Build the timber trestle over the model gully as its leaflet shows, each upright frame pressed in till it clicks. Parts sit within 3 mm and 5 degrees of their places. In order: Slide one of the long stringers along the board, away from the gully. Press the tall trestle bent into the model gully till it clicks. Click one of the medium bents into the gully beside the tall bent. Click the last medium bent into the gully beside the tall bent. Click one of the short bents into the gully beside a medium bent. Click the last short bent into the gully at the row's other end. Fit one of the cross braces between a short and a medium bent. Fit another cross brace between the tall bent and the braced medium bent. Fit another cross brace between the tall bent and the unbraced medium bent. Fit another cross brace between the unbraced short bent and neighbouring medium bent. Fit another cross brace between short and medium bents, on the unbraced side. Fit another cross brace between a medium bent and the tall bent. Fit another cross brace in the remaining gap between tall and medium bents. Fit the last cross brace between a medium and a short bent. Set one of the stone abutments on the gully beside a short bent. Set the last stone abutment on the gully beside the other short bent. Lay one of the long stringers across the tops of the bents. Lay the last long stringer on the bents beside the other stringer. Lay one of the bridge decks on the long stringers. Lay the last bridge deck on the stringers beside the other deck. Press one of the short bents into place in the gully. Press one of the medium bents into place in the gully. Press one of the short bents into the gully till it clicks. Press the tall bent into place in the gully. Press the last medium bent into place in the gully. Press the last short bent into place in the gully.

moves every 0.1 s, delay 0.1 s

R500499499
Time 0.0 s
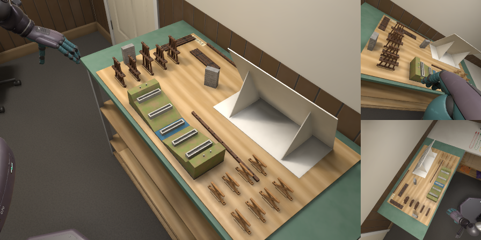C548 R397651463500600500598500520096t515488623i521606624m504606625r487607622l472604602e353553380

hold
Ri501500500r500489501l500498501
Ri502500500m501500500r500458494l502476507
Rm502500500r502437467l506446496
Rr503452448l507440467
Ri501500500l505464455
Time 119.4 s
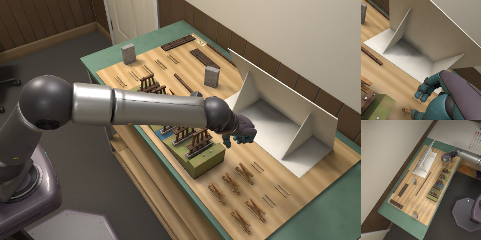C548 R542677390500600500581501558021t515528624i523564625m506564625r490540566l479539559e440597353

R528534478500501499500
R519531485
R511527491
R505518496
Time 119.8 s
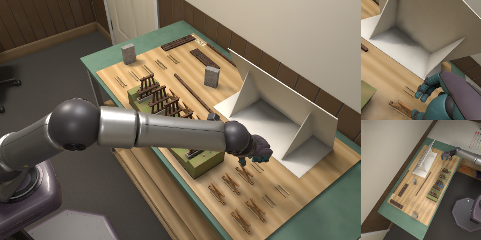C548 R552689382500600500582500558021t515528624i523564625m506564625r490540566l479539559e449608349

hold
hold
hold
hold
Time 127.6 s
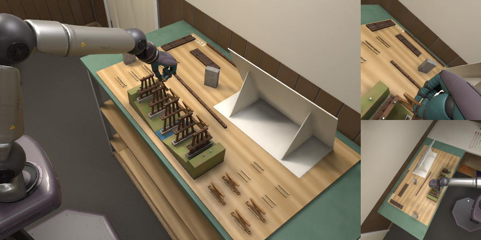C548 R484672464498600501575501566002t515538625i520556625m503554623r490540566l479539559e413581383

hold
hold
R501499498
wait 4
R500501498
R500503499
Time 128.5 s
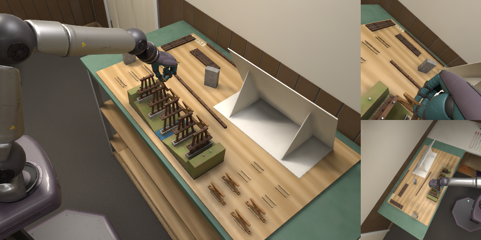C548 R484672463498600501575501566002t515538625i520556625m503554623r490540566l479539559e413581383

R500505499499500500500
R499505499
R499505499
R499505499
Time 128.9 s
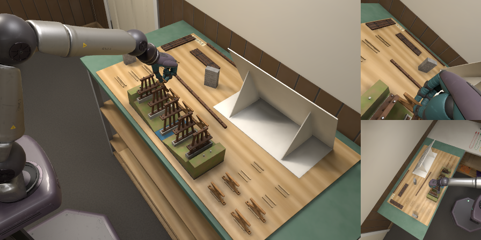C548 R484674463498600500575502566002t515538625i520556625m503554623r490540566l479539559e414582384

R500505498502500501500
R501504497503500501500
R501504496503500502500
R501504497503500502500
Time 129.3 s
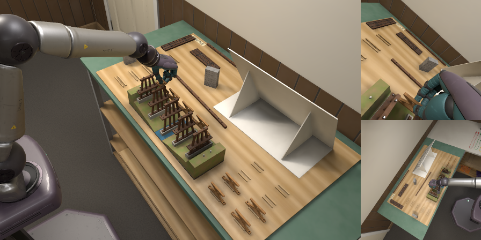C548 R484676463497600501575501566002t515538625i520556625m503554623r490540566l479539559e415582384

hold
hold
hold
hold
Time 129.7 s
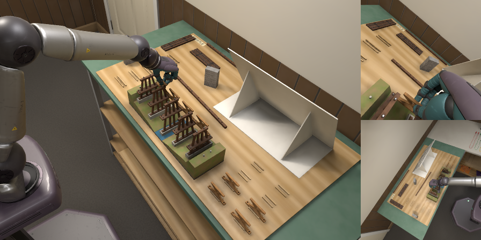C548 R485677463495600504575501566002t515538625i520556625m503554623r490540566l479539559e416582383

Rt500502499i500497499m501498499
Rt499500500i500499500m500499500
Rt500498500i500502500m499502500
R499497499t500497500i499505500m499504500
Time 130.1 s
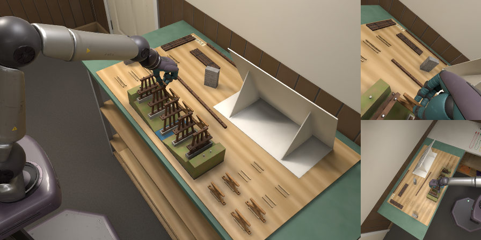C548 R485677463495600504575501566004t515537625i520556625m504554623r490540566l479539559e416582383

R500488498t500491500i500509500m500510501
R502476495t500493499i502506500m502508501
R508464486i503503500m502505501
R515457475t500499500m502501501
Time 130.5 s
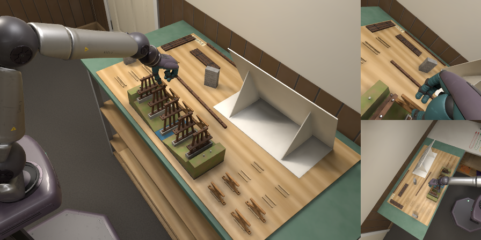C548 R485673462495600504575501566019t515529624i521564625m504564624r490540566l479539559e415582382

R525461461500501500500i501501500
R531471450499501499500i501501500m501501500
R536482443499502499500m501501500e504499474
R538490440
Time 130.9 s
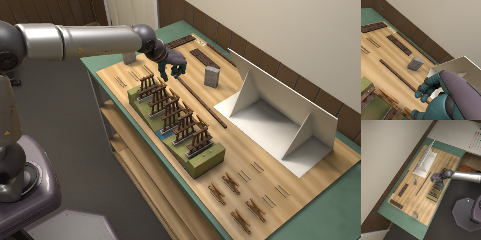C548 R493661450496600503576501565021t515529625i523565625m506564625r490540566l479539559e413580375

R539495439500502500500
R539498438500502499500
R539501438
R539504438499502499500
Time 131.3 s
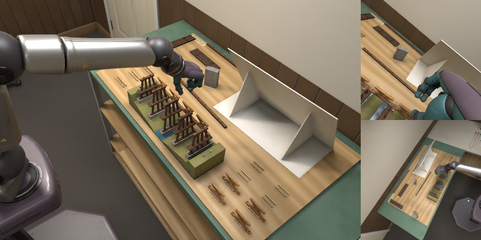C548 R504659433497600503577501564021t515529625i524565625m506565625r490540566l479539559e415580366

R539506439
R538510440499502499500
R538513440
R538516440499502499500
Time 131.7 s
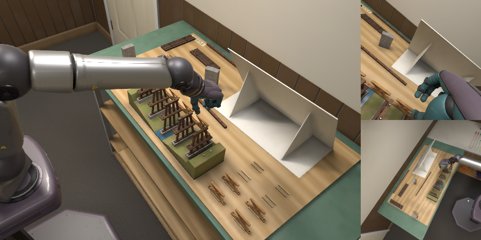C548 R518662411498600502578500562021t515529625i524565625m506565625r490540566l479539559e421583359

R537519441499502499500
R536521442
R536524443499502499500
R536527443
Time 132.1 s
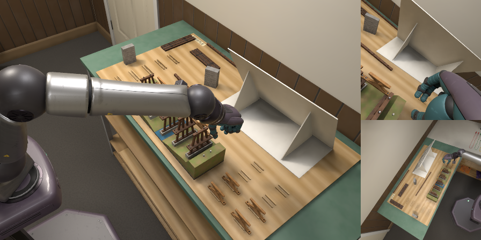C548 R531668392498600501580500561021t515529625i524565625m506565625r490540566l479539559e429589352

R535529444499502499500
R534530444
R534531445499502499500
R534531445
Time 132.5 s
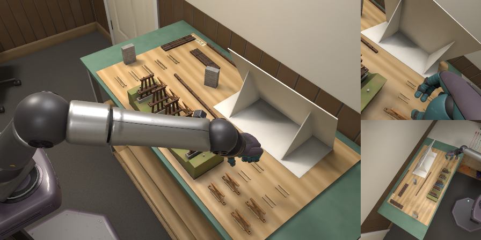C548 R542678373499600501581501559021t515529625i524565625m506565625r490540566l479539559e438598344

R534531446499502498500
R532531448
R526529458
R518525471500501499500
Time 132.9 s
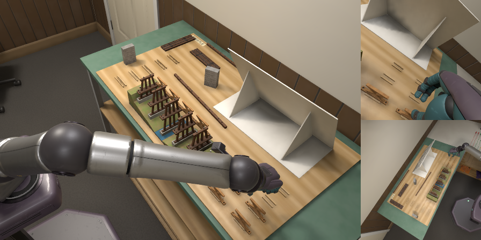C548 R554688356500600500582500558021t515529625i524565625m506565625r490540566l479539559e447610337

R509517484
hold
hold
hold
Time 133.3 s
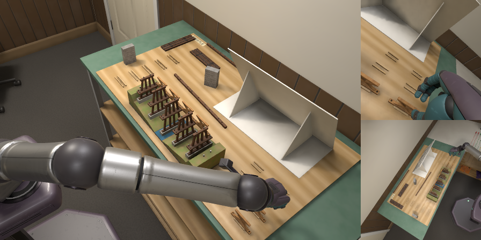C548 R557694350500600500582500557021t515529625i524565625m506565625r490540566l479539559e451618334

R499499500
hold
R499499500
R499500500
R499506500
R499513500
R498518501
